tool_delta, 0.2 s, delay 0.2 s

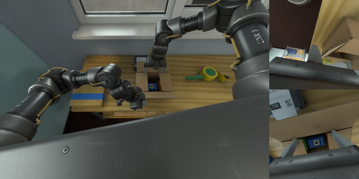R 130 573 438, 0 100 1, 100 0 1, 110. L 62 559 200, 57 82 1, -1 0 100, 0. Base. Camera 691, 0 89 46, 100 0 0

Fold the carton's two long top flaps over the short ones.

R500500507500499500501 L482536474500500500501 B500500500
